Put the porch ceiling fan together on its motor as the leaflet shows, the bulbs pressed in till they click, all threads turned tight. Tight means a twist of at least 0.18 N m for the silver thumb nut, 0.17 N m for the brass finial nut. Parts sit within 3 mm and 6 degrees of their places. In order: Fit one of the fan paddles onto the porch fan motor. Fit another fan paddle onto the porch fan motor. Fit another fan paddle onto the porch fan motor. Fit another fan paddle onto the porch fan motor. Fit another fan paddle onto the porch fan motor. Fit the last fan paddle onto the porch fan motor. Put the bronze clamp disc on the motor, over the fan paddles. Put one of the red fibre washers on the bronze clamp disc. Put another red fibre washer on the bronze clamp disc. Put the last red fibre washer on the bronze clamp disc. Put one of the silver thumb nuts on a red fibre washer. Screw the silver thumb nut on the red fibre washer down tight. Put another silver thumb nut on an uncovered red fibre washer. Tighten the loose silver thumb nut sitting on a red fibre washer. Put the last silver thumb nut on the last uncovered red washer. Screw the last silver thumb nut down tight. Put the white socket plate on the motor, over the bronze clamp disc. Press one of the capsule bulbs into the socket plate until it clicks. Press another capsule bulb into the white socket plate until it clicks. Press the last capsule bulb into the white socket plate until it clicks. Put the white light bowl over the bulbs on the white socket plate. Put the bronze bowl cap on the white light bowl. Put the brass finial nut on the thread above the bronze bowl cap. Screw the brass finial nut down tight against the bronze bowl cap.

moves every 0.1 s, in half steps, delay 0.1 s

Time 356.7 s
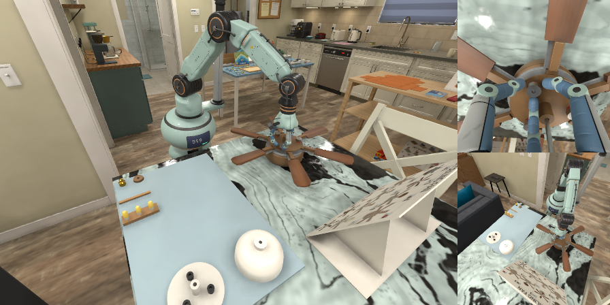C535 R556623434500600500488500599034t500475646i522512646m478512647e496517478

Rt500505500i495498500m506497499
R498500500t500511500i490495500m510494499
Rt500506500i495497500m505497499
Rt500505497i492495496m509495496
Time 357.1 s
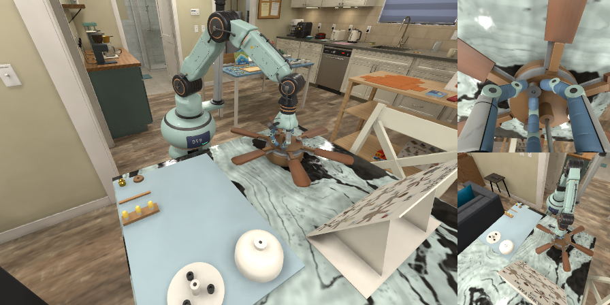C535 R556623434500600500489500599023t500481647i517510647m482510647e496517478

Rt500513492i483490488m520489487
Rt500517491i479488486m524487485
Rt500516492i481489488
Rt500516491i480489487m524487485
Rt500518490i477487485m527486482
Rt500521488i474485482m530484479
Rt500522487i473484480m531484477
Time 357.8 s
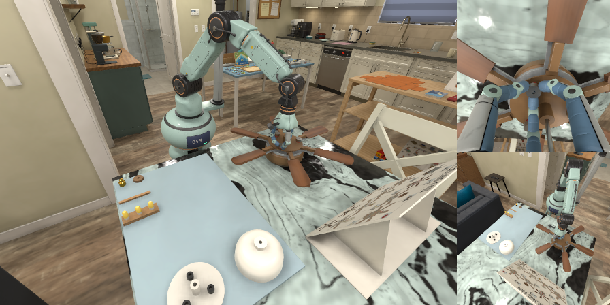C535 R556623434500600500489500599019t500483645i515509645m483508646e496517478

Rm531484478
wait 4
R498496499
hold
hold
R498496500500512500500
R498496500500524500500
R498496500500528500500
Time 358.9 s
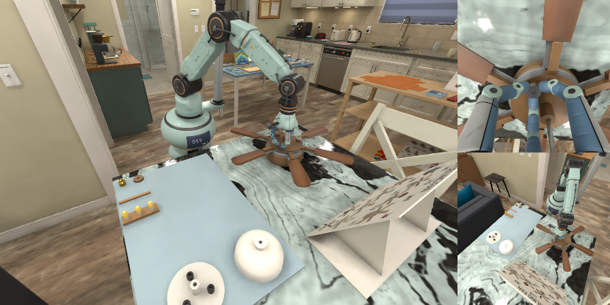C535 R556623434500600500495500600019t500483645i515509645m484509646e496517478

R498496499500528500500
R498496499500526500500
R498496499500526500500t500521488m528480478
R498496499500526500500
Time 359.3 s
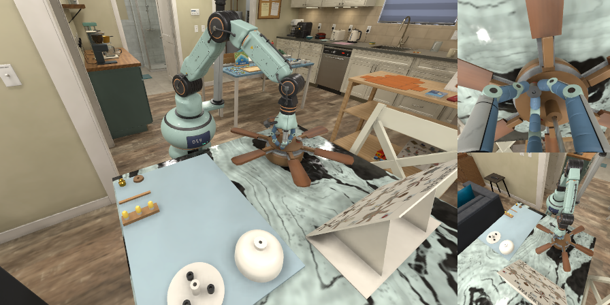C535 R556623434500600500515500599019t500483645i516506645m486512645e496517478

R498496499500524500500i471489480m526478478
R496496499500524500500
R496496499500524500500i469491480m525477478
R496496499500522500500
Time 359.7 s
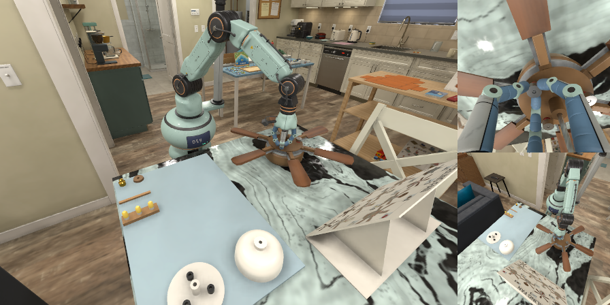C535 R556623434500600500533500595019t500483645i517505645m487512645e496517478

R498496500500520500500i469492480m524475478
R498496500500520500500
R498496499500518500500
R498496499500516500500i469493480m524474477
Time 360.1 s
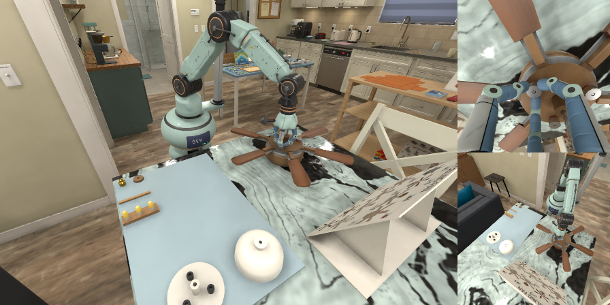C535 R556623434500600500546500589019t500483645i517506645m487512645e496517478

R498496499500514500500
R498496499500512500500
R498496499500508500500
Ri468494480m524473477
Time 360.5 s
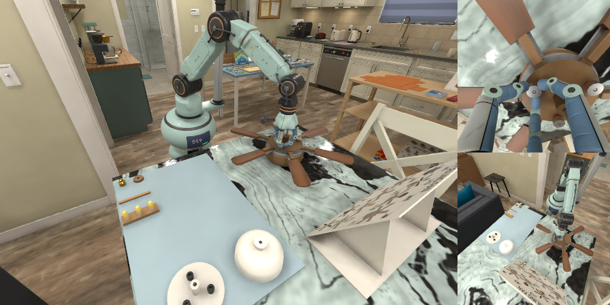C535 R556623434500600500553500585019t500483645i516506645m487512645e496517478

R498496499500504500500
hold
hold
Ri468494480m524473476
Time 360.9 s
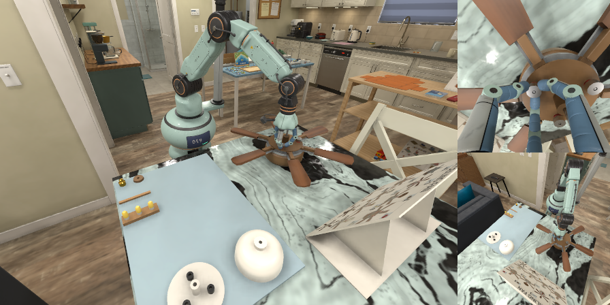C535 R556623434500600500555500584018t500483645i516507645m486511645e496517478

hold
hold
R498496499500494500500t500511495i484494492m515486490
R498496499500484500500t500501500i500499500m501500500
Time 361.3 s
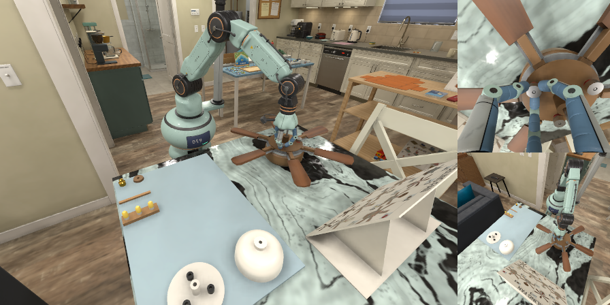C535 R556623434500600500554500584019t500483645i515508645m485510645e496517478

R498496499500476500500t500498500i502500500m499501500
R498498499500472500500t500497500i503501500m498501500
R500496500498474500500
R500492500498478500500t500499500
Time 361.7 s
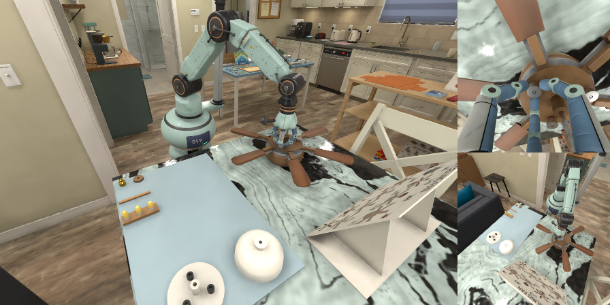C535 R556623434500600500537500593025t500480645i518509646m482513647e495517478

R500494500500488500500m501500499
hold
hold
Rm501500499
hold
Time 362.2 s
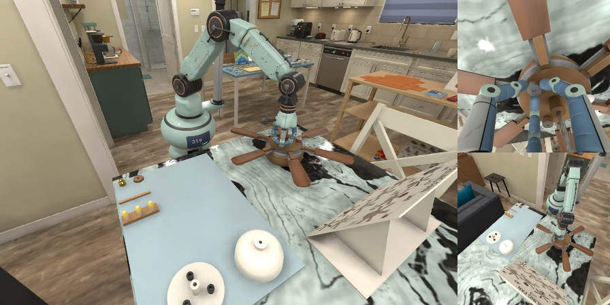C535 R556622434500600500530500595026t500480645i519509645m482513646e495517479

R500502500m502500499
hold
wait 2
R500490500t500493500i506504500m493503500
R500474500t500492501i507505501m491503501
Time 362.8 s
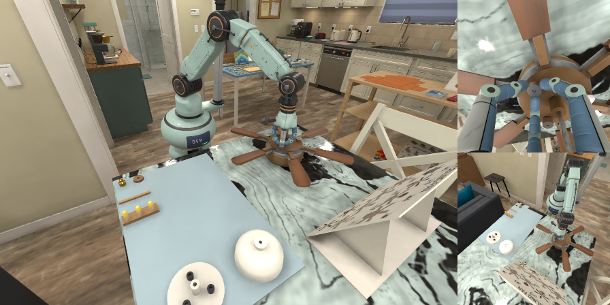C535 R556622434500600500530500595026t500480645i519509645m483513645e495517478

R500448502500498500500t500492501m491502501
R499424502t500496501i503503501m496500501
R500410500500500500500
R500406498500506500500
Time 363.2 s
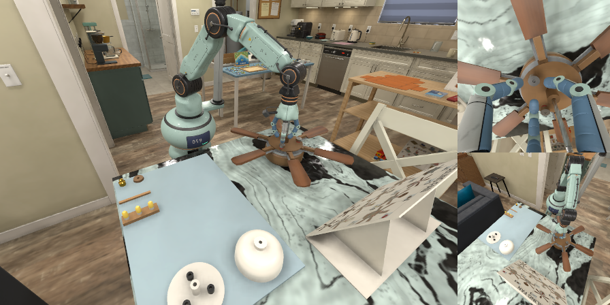C535 R556611434500600500529500596042t500471646i525514646m474515646e492513481

R495408497500530500500t500499500
R490412494502558500500
R488428493502580500500
R485444491502592501500
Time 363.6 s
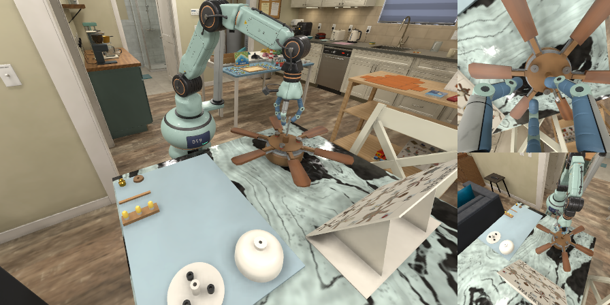C535 R555591433501600500551500586043t500470646i525514647m474515646e487508484

R485456491502594501500
R485464491502594500500
R485468491500596500500
R485470489500596502500
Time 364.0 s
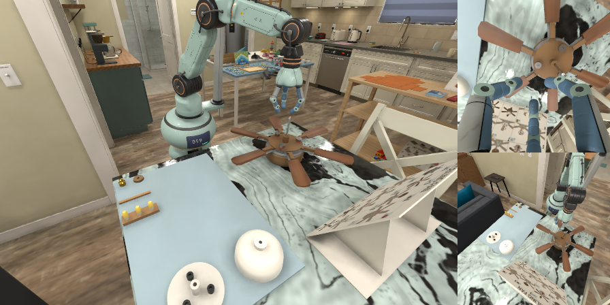C535 R552580431500600500595500532043t500470646i525514647m474515646e485506485

R485474491502594500500
R487476491502596500500
R485476491502596500500
R485478491500596500500
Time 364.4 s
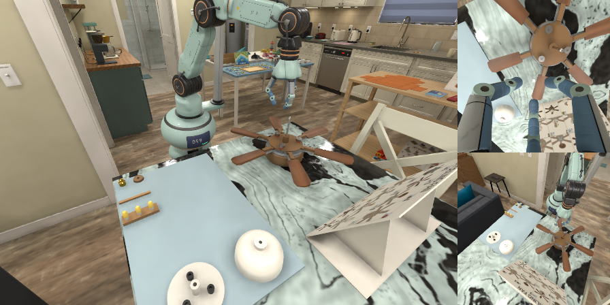C535 R549574429500600500592500460043t500470646i525514647m474515646e483505485

R485478491500596500500
R485476491502596500500
R485476491502596500500
R485478491500594500500
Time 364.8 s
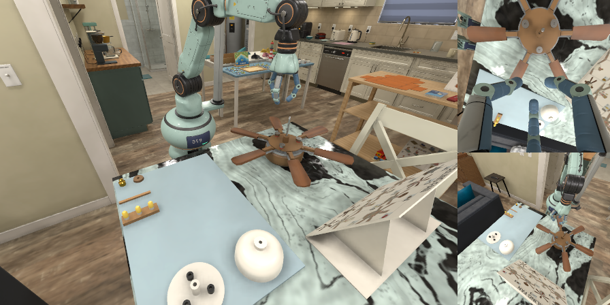C535 R545569427500600500541500409043t500470646i525514647m474515646e481505485

R485478491500594500500
R485476491502596500500
R485476491502596500500
R485478491500592502500
